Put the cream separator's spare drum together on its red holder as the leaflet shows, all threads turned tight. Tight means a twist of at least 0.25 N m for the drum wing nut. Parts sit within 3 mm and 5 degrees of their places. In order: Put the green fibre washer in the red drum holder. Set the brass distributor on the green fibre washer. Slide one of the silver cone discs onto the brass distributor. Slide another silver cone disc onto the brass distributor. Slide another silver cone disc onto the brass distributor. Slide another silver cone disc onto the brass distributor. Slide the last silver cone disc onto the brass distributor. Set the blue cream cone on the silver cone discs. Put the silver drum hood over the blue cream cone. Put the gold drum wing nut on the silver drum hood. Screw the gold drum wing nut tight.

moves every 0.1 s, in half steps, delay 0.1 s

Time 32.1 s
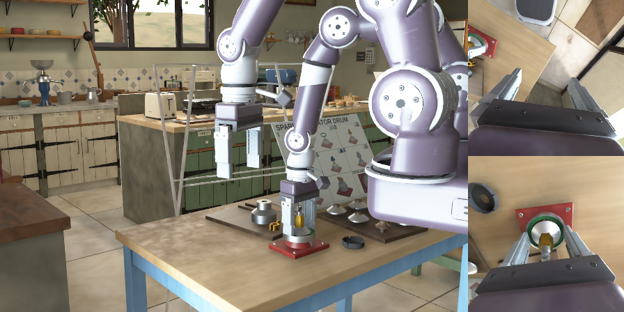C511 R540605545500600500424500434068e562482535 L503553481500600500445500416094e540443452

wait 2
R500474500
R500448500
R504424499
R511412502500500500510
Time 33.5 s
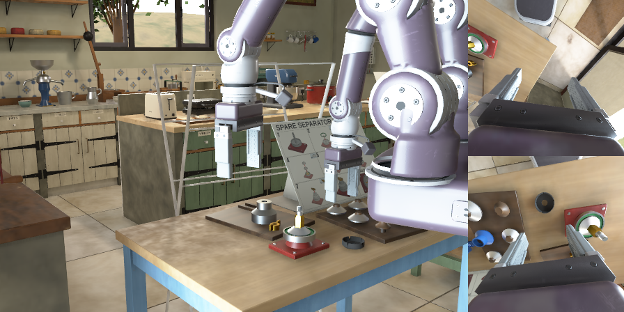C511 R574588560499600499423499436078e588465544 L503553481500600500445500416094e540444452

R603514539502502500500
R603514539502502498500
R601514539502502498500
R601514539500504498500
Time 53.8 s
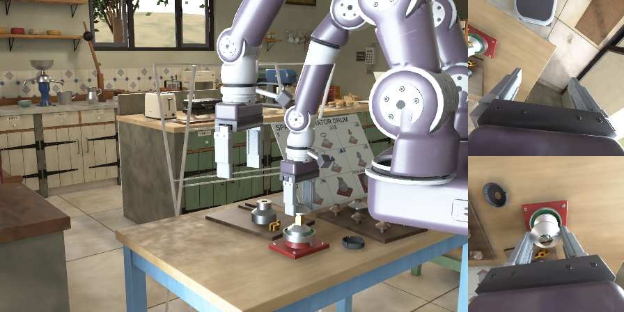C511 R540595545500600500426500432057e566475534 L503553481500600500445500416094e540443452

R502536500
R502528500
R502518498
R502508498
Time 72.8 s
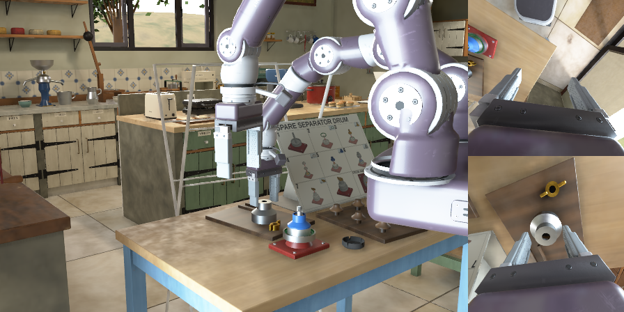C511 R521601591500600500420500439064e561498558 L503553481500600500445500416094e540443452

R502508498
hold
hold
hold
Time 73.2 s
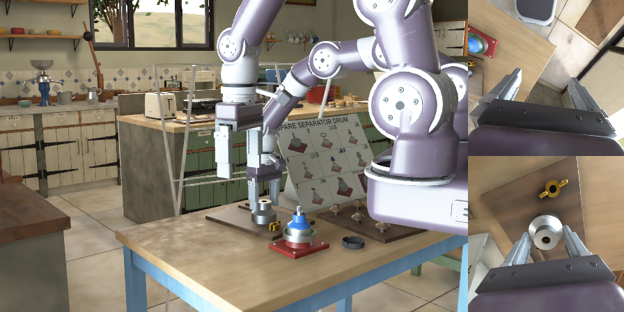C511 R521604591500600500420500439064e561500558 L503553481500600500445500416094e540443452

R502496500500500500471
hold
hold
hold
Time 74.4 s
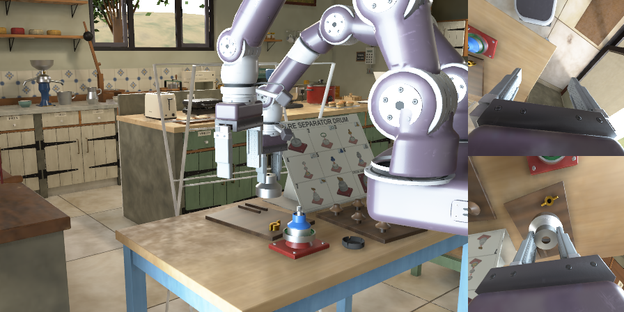C511 R526580580499600501420500439042e567476548 L503553481500600500445500416094e540443452

R541476399
R543482398
R543482400
R544482402
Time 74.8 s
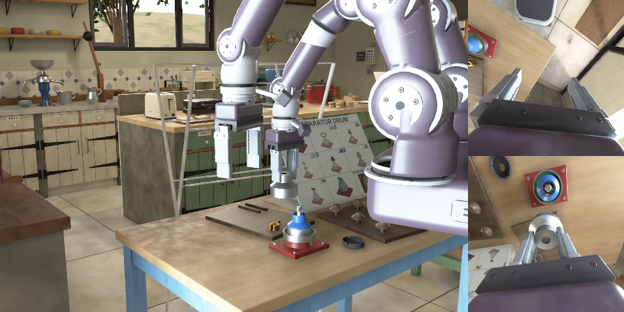C511 R534576558499600501420500439042e573464536 L503553481500600500445500416094e540443452

R537498418
R525524445
R514546470
R506558489
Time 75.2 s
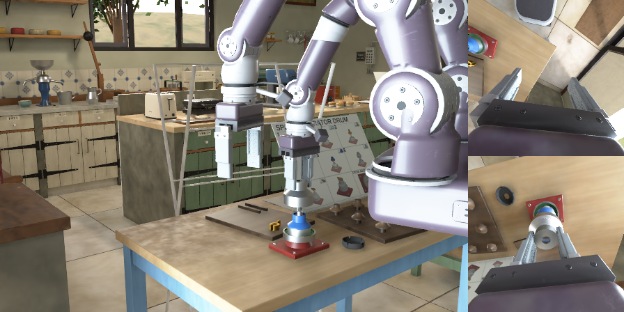C511 R540580546500600500420500439042e573464531 L503553480500600500445500416094e540443452

R502554498
R503540497
R503522497
R503510497
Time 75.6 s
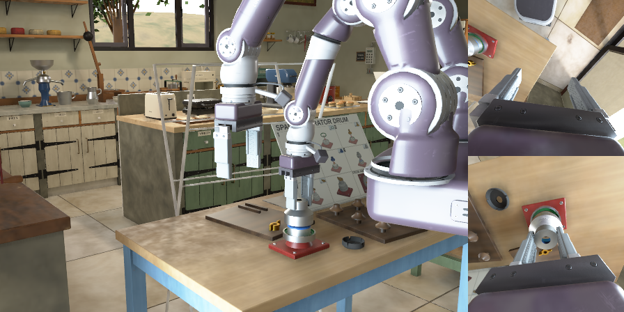C511 R540590545500600500420499439042e569470532 L503553481500600500445500416094e540443452

R502502500502500500500
R502498500
hold
hold
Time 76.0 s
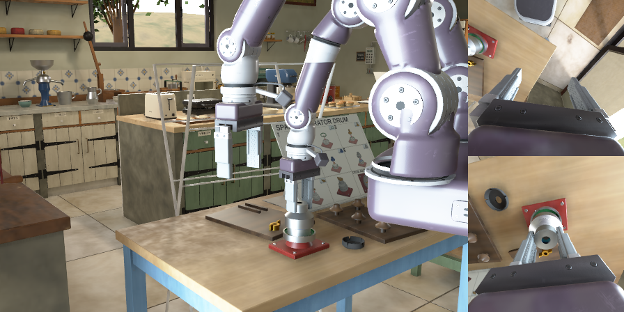C511 R540591545500600500421500439042e568471533 L503553481500600500445500416094e540443452

hold
R502508500
R503518497
R502518498
R502512500
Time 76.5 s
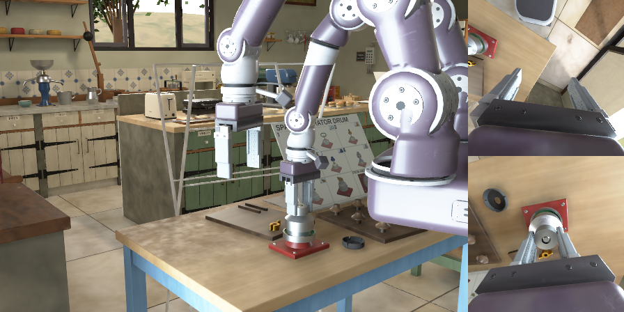C511 R540594545500600500420500439042e566474533 L503553481500600500445500416094e540443452

R502510500
R502506500
R502502500
R502502500500500500517
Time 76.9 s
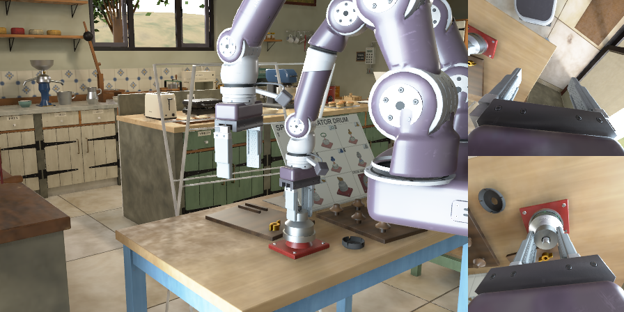C511 R540596545500600500421500439042e565475534 L503553481500600500445500416094e540443452

hold
hold
hold
hold
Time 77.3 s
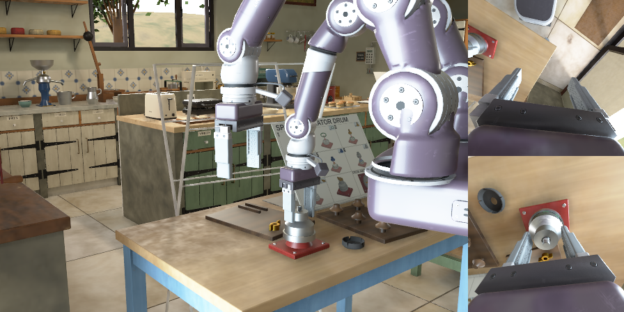C511 R540597545500600500421500439059e565476534 L503553481500600500445500416094e540443452

hold
R502476498
R500454500500498500500
R497446507500488500500
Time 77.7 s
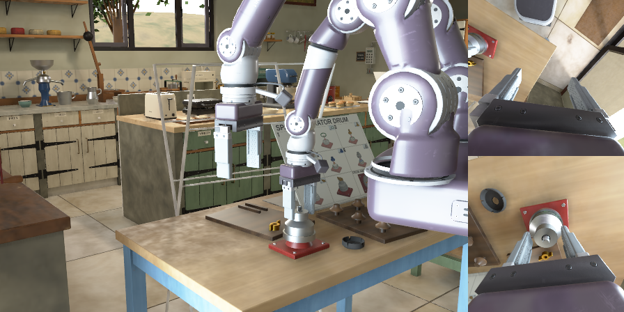C511 R540592545500600500421500439059e567472533 L503553481500600500445500416094e540443452

R495452513500478500487
R494472518500470500500
R490492521500464500500
R489504523500464500500
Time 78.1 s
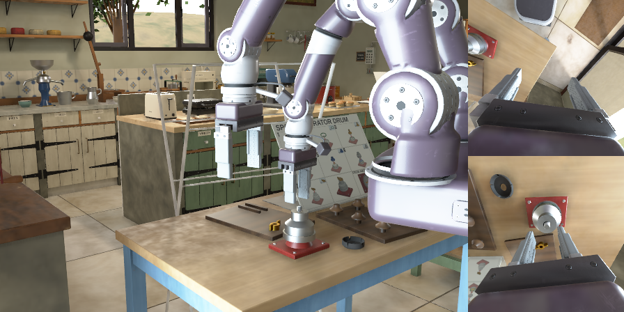C511 R538586548499600500433500425046e570468533 L503553480500600500445500416094e540443452

R491506523500464500500
R490508521500464500500
R490508521500464500500
R493508522500464500500
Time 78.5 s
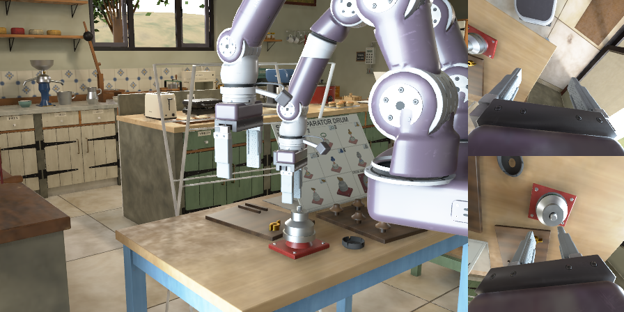C511 R535588554500600500460500408046e568471537 L503553481500600500445500416094e540443452

R493508522500464502500
R490508521500464502500
R490508521500466500500
R491508523500466500500
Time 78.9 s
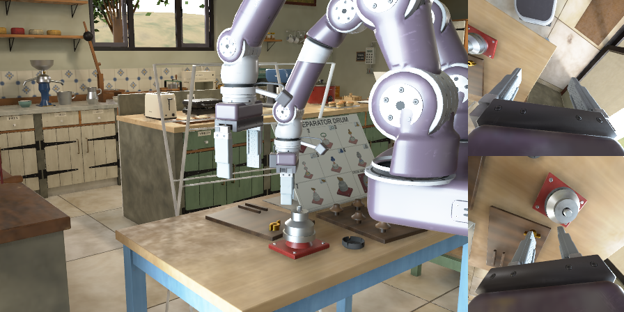C511 R533589559500600500483500401046e567474539 L503553481500600500445500416094e540443452

R491508523500464502500
R490508521500464502500
R490508521500464500500
R490508521500464500500
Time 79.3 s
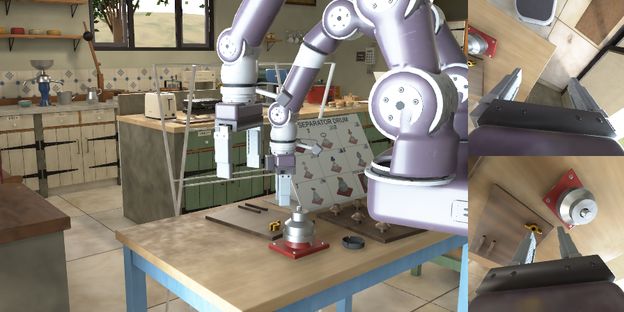C511 R531592564500600499514499401046e565478543 L503553481500600500445500416094e540443452

R490508521500464502500
R491512523500464502500
R491516523502466500500
R492524518502468500500
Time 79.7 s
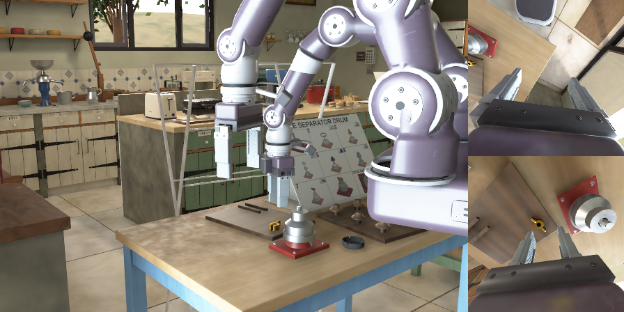C511 R528595569500600499540499408046e563483546 L503553481500600500445500416094e540443452

R493530516500472502500
R496532511500482502500
R499530504500492502500
R500516500
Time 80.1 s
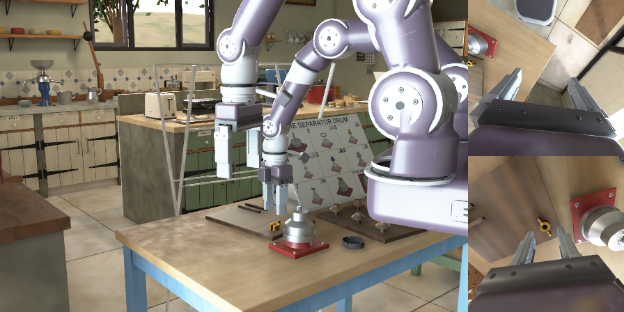C511 R527601572500600499553499415046e562488549 L503553481500600500445500416094e540443452

R502504500
R502498500500500500500
hold
hold
R502516500
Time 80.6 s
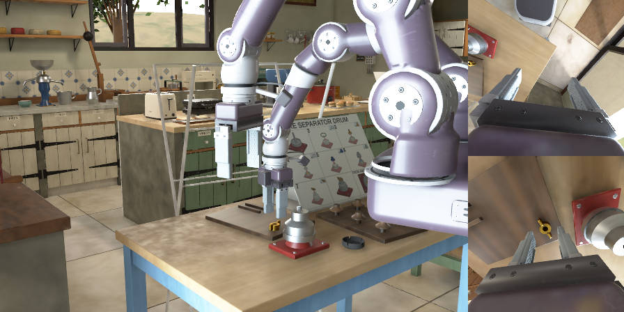C511 R527603572500600499554499416046e561490549 L503553481500600500445500416094e540443452

R502532500502502500500
R502534500
R502530500500502500500
R502522500
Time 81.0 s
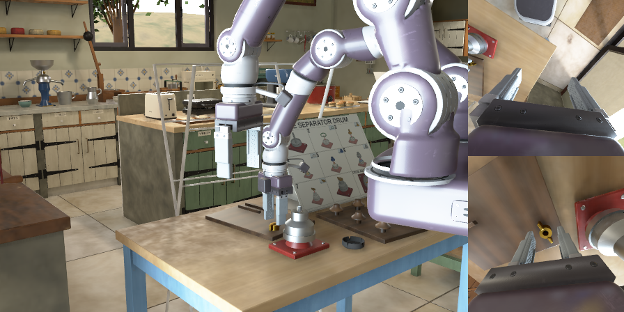C511 R527609572500600500553500415046e560494550 L503553481500600500445500416094e540443452

R502514500
R502506500
hold
R502498498
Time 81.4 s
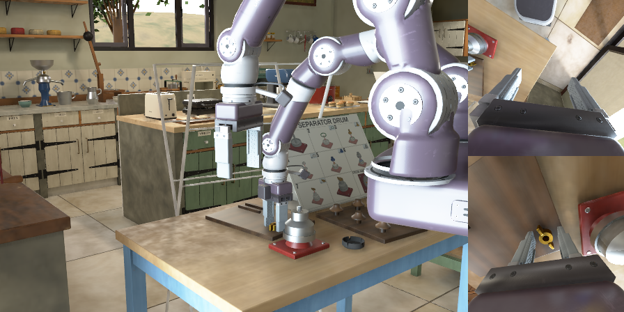C511 R527612573500600499552499415046e559498551 L503553481500600500445500416094e540443452

hold
hold
hold
R502498500500500500471
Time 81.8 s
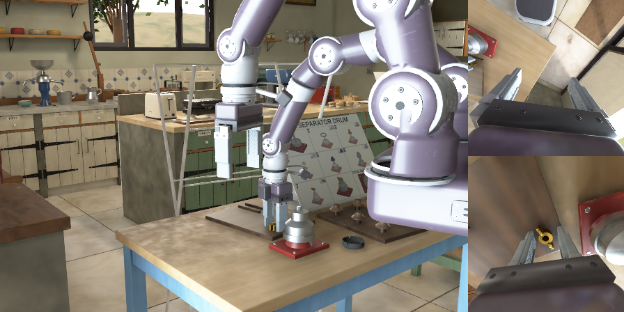C511 R527612572500600499552499415046e559498551 L503553481500600500445500416094e540443452

hold
hold
hold
R502486500
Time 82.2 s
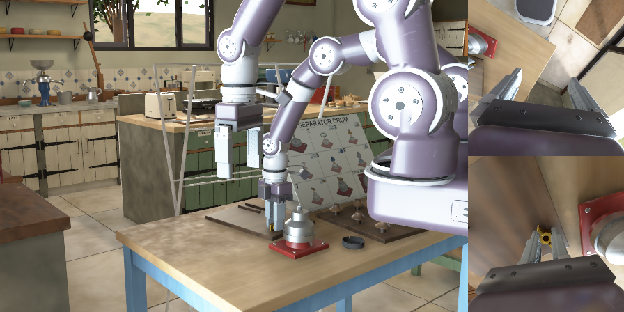C511 R527612572500600499552499415023e559498551 L503553481500600500445500416094e540443452

R502466500
R501442496500500502490
R504420491500502500500
R513412477500506498500
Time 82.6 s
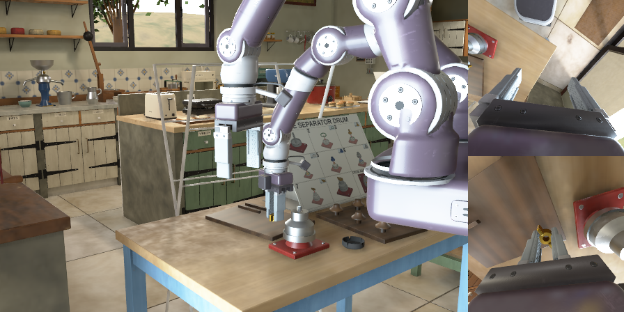C511 R527603572499600500552500415023e561492549 L503553481500600500445500416094e540443452

R523416456500512498500
R531432436500516498500
R538450420498520498500
R541468415498522498500
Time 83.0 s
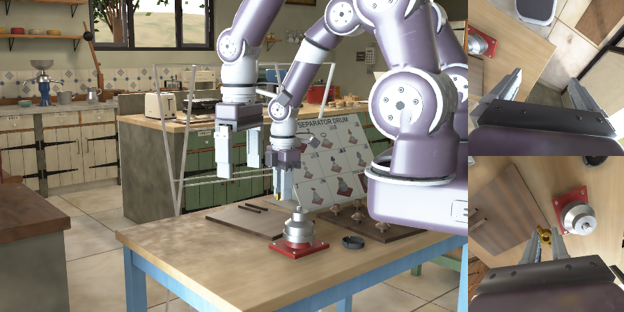C511 R532587562499600500543501410023e566475542 L503553481500600500445500416094e540443452

R540478420500522500500
R531490438500518498500
R520506463498510498500
R511514483
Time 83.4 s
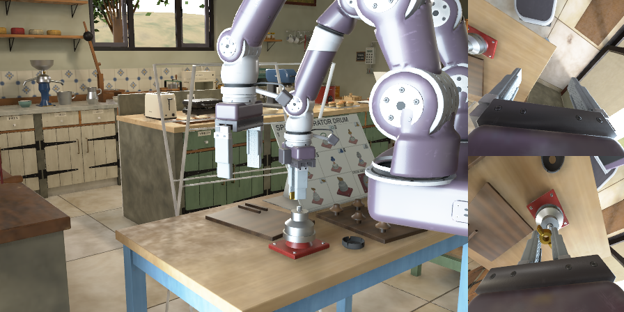C511 R539584547500600500530501405023e571466532 L503553480500600500445500416094e540443452

R505510495
hold
hold
hold
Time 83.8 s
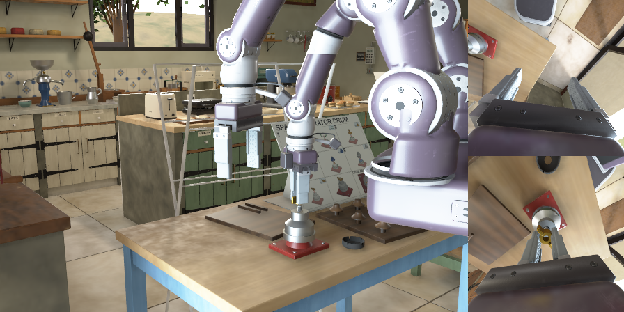C511 R540586546500600499529500404023e570467532 L503553481500600500445500416094e540443452

R502498498
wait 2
R502498498
R502498498
hold
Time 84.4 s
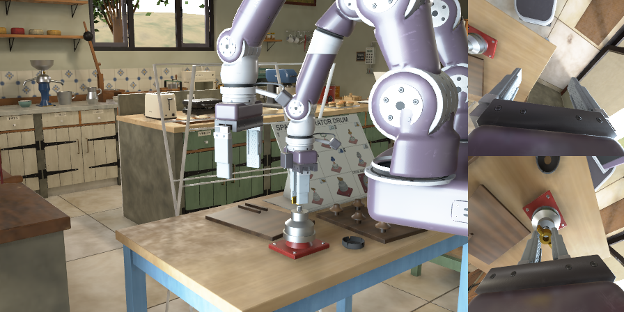C511 R540586545500600500530500404023e570467532 L503553481500600500445500416094e540443452

hold
R502506500
R502516502
R502518502
R502514500
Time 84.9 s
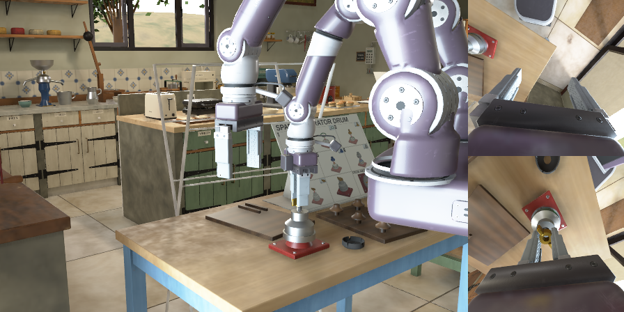C511 R540588545500600499530499404023e569470533 L503553481500600500445500416094e540443452

R500508500
hold
hold
R500502500502546500500e505506497 Le500498500
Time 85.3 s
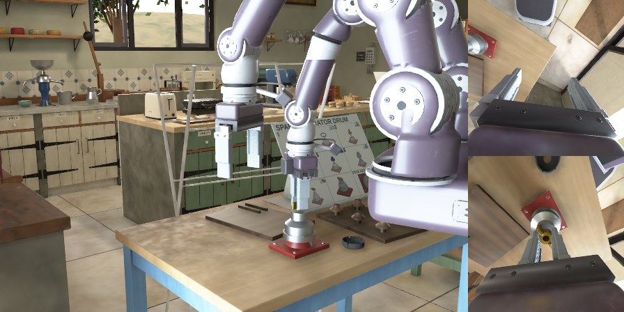C511 R540589545500600499530499404023e568470533 L503553480500600500445500416094e540443452

R500502500502592500500
R500502500502608500500
R500502500502608500500
R500502500502608500500
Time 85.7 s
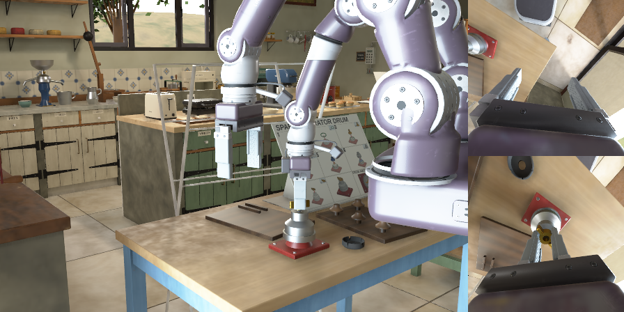C511 R540589545500600500466500406023e569471532 L503553480500600500445500416094e539443452

R498502500502610500500
R498502500502610500500
R498500500502602500500
R500500500502564502500
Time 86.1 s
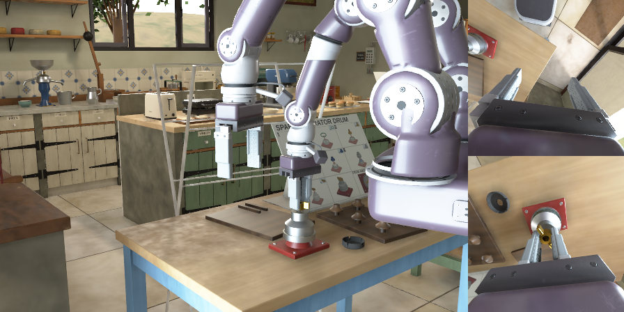C511 R540589545500600500413500451023e569471532 L503553480500600500445500416094e539443452

R500500500502522500537
R500500500500504500500
hold
hold
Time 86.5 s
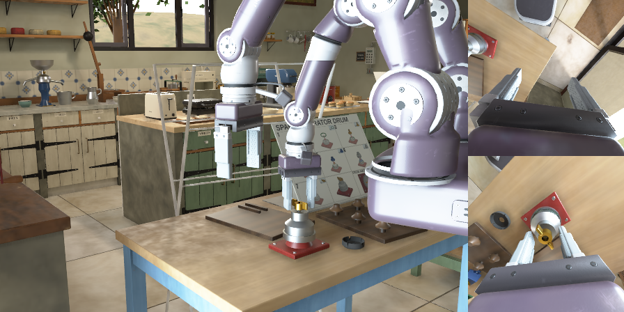C511 R540590545500600500403500478060e569471532 L503553481500600500445500416094e540443452

hold
hold
hold
hold
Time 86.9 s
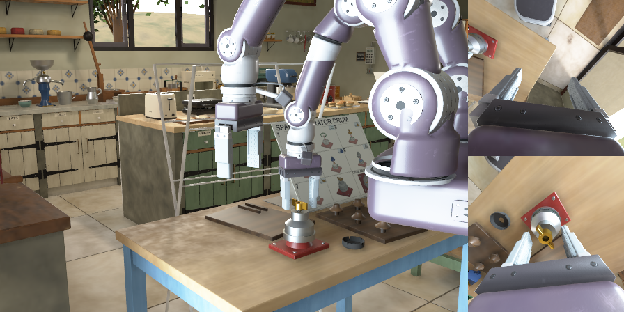C511 R540590545500600500403500478060e569471532 L503553481500600500445500416094e540443452

R492496463500490500500
R478492429500480500500
R456492438500476500500
R434496472500476500500
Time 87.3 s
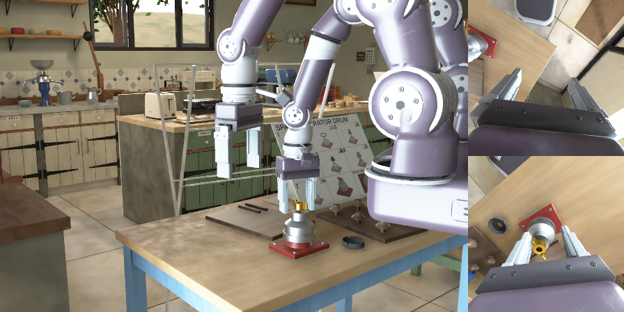C511 R535589535500600500406500466061e566471525 L503553480500600500445500416094e540443452

R433498523500476502500
R451500564498476502500
R487500570498476502500
R524500554500476500500
